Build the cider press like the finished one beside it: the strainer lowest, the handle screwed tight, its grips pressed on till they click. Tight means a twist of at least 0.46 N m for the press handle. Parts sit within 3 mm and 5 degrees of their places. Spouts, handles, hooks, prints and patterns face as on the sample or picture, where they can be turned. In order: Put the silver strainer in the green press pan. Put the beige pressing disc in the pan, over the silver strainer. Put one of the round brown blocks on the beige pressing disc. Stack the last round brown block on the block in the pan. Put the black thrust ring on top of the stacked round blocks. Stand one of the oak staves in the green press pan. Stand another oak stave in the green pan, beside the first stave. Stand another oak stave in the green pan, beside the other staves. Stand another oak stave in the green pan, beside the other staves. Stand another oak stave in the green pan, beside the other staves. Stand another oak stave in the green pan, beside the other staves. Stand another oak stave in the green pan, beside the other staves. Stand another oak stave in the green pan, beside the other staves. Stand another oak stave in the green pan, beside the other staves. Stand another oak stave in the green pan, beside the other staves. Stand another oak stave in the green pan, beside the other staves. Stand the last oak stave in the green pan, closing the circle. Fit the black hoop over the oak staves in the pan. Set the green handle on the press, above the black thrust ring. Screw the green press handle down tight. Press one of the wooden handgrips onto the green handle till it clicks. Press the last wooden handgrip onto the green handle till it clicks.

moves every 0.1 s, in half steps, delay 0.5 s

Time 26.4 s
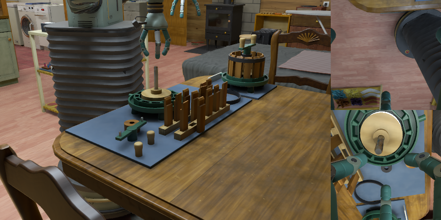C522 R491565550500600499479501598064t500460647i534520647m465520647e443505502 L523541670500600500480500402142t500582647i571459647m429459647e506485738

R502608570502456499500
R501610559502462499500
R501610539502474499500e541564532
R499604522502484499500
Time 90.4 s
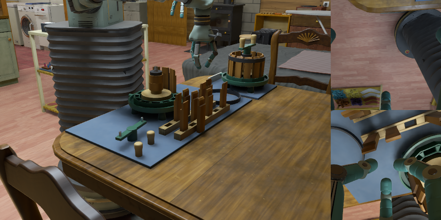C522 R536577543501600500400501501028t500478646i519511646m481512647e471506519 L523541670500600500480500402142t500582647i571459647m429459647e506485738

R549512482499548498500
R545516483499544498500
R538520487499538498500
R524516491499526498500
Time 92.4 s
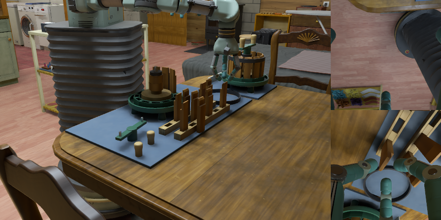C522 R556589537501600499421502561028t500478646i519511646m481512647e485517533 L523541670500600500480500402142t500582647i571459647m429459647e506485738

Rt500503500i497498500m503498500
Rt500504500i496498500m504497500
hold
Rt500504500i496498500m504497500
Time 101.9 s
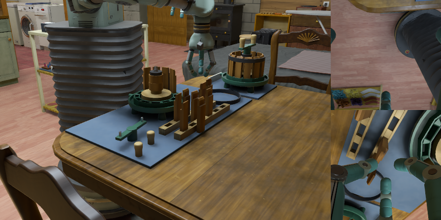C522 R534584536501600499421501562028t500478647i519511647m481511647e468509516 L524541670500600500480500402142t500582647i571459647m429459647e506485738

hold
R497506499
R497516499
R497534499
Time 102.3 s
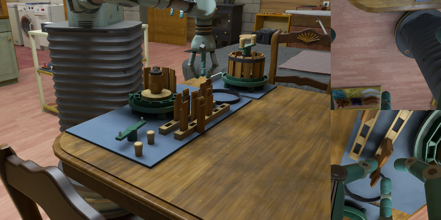C522 R535584536501600499421502561028t500478647i519511647m481511647e468509516 L523541670500600500480500402142t500582647i571459647m429459647e506485738

R497544499
R497542499
R497532499
R497518499
hold
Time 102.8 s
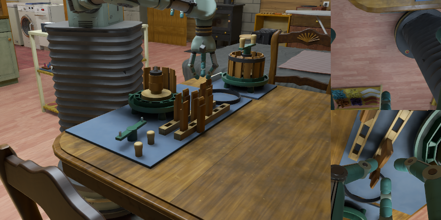C522 R535586536501600499421502561028t500478647i519511647m481511647e468509516 L523541670500600500480500402142t500582647i571459647m429459647e506485738

hold
Rt500505500i496498500m504498500
Ri496497500m505497500
Rt500505500i496497500
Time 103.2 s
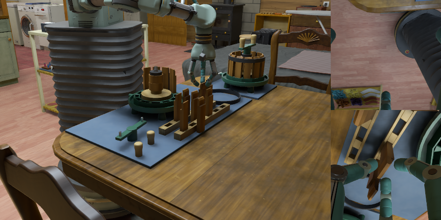C522 R535593536501600499421501561028t500478647i519511647m481511647e469514516 L523541670500600500480500402142t500582647i571459647m429459647e506485738

Rt500505500i495497500m505497500
Rt500505500i495497500m505497500
Rt500505500i495497500m505497500
Rt500501500i495497500m503498500
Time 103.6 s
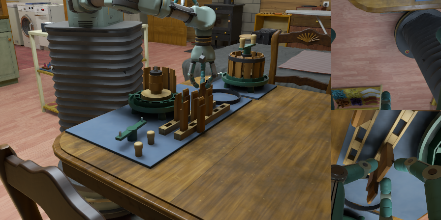C522 R535594536501600499421502561027t500479647i519511647m481511647e469514516 L523541670500600500480500402142t500582647i571459647m429459647e506485738

Ri494497499m500500499
Rt500500499i494496499
Ri494496499
Rt500509496i492494495m509494496
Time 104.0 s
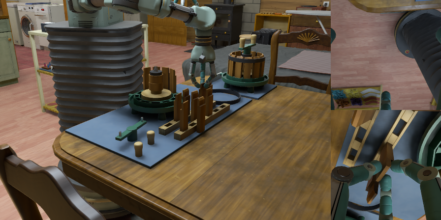C522 R535594536501600499421502561014t500485647i513508647m487508647e469514516 L523541670500600500480500402142t500582647i571459647m429459647e506485738

Rt500521489i479486483m524486485
Rt500531480i469480469m534480471
R498498501t500533477i468478466m532480469
R498496501m532480468
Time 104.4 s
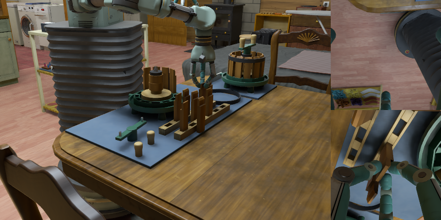C522 R535594536501600499421502561010t500485647i509506648m488507647e469514516 L523541670500600500480500402142t500582647i571459647m429459647e506485738

R498480501t500531479i468479466
R497460499
R489430496
R475408494500498500500
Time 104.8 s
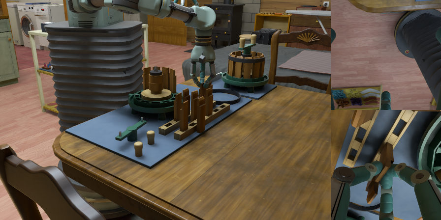C522 R535594536501600499421502561002t500487646i505505646m494505645e469514516 L523541670500600500480500402142t500582647i571459647m429459647e506485738

R448400487
R420408480500496500500
R397424473500496500500
R384440468500494500500
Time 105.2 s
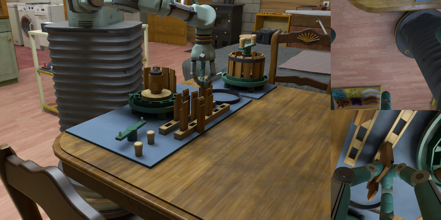C522 R535590536501600499421502561002t500488646i505505646m495505644e468511516 L523541670500600500480500402142t500582647i571459647m429459647e506485738

R375460468501494502500
R368476467501494502500
R366488468501494502500
R364494468500494500500
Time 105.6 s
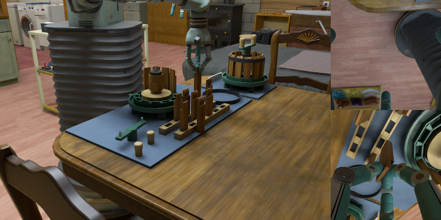C522 R526574534502600499420502560002t500488646i505505646m495505644e457502509 L524541670500600500480500402142t500582647i571459647m429459647e506485738

R366496472500494500500
R372498480501494502500
R388498501501494502500
R409498527
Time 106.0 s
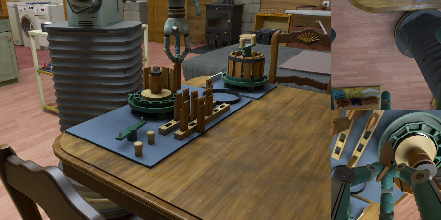C522 R504568528502600499418502557002t500488646i505505646m495505644e436502500 L523541670500600500480500402142t500582647i571459647m429459647e506485738

R434498562498494501500
R456498591e513486500
R475502611501494502500e554464506
R485510615501494502500e577458508
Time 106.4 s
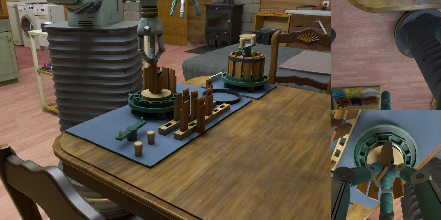C522 R482568524502600499416502554002t500488646i505505646m495505644e414509496 L523541670500600500480500402142t500582647i571459647m429459647e506485738

R491528586
R492542550
R496536520
R496520506
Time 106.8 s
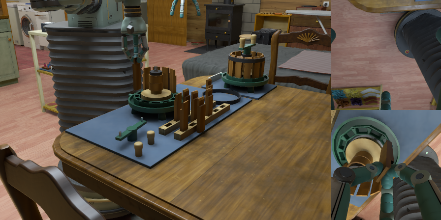C522 R472568532502600499415503552002t500488646i505505646m495505644e411511496 L523540670500600500480500402142t500582647i571459647m429459647e506485738

hold
hold
hold
hold
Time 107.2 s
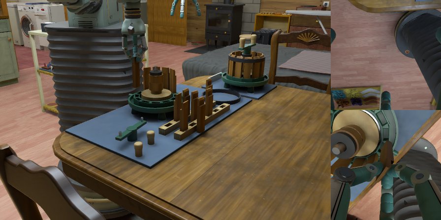C522 R470573548501600498413502550002t500488646i505505646m495505644e423506497 L524541670500600500480500402142t500582647i571459647m429459647e506485738

R497498499
R500498500
R504500503
R509504509
R515508513
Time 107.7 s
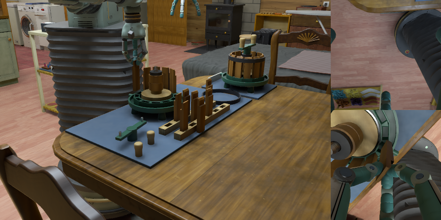C522 R470574549501600499413502550002t500488646i505505646m495505644e423507497 L523541670500600500480500402142t500582647i571459647m429459647e506485738

R516514515500498500500
R510518511
R503524505
R498532501501500497500
R498534501
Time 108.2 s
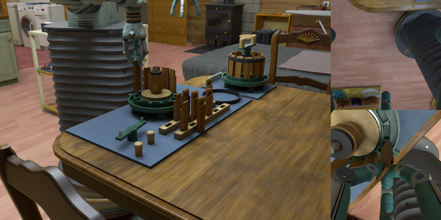C522 R471575550501600499413502550002t500488646i505505646m495505644e425506497 L523541670500600500480500402142t500582647i571459647m429459647e506485738

R497530499
R498522501
hold
hold
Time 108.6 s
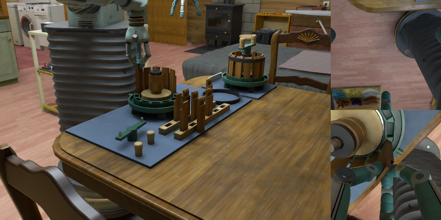C522 R473579551502600499413502549002t500488646i505505646m495505644e429507498 L523541670500600500480500402142t500582647i571459647m429459647e506485738

hold
hold
Rt500517491i481488486m518488487
Rt500499500i499500500m501500500
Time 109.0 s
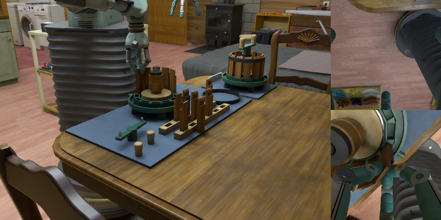C522 R473584551502600499413502549002t500488646i505505646m495505644e429509498 L523541670500600500480500402142t500582647i571459647m429459647e506485738

Rt500498500i501501500m499501500
Rt500498500i502501500m498501500
Rt500498499i503501499m497501499
Rt500493499i509504499m493503500
Rt500492500i509504500m492503501
Rt500495501i509503501m492503502
Rt500500501
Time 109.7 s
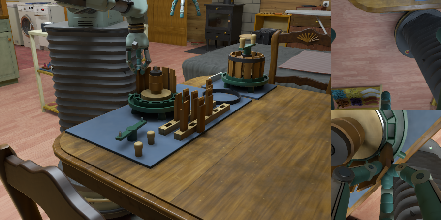C522 R473584551502600499413502549007t500485647i506507647m493507645e429509498 L523541670500600500480500402142t500582647i571459647m429459647e506485738

Rt500502500
R499490498m498500500
R499478498m499500500
R499454498
